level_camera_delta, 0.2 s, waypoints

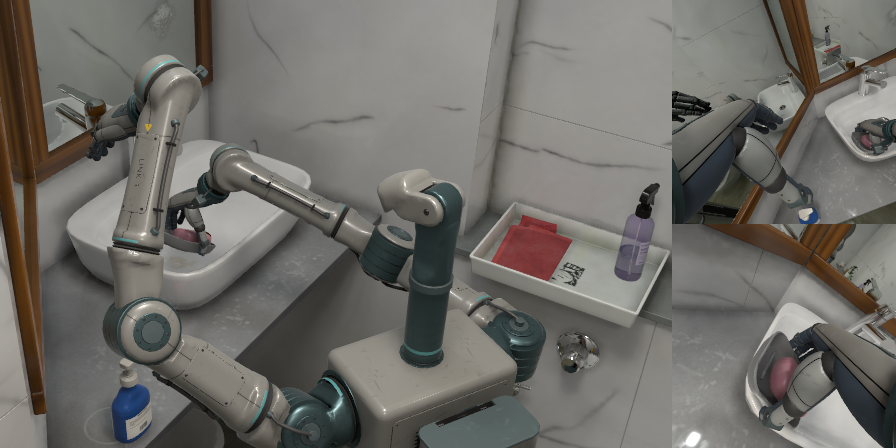R -259 1107 1625, -6 99 -10, -84 1 54, 80, tips 13 -3 122, 21 96 121, 4 88 123, -13 91 119, -28 89 104. L -283 766 1362, 7 96 28, 90 6 -43, 93, tips 15 10 122, 21 -103 119, 4 -105 123, -13 -106 119, -28 -102 98. Camera 1292, 3 54 84, 100 -5 0

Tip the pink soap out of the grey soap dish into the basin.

R501504528488520508485t502537499i500484502m500490499r500492501l500500500 L500500500
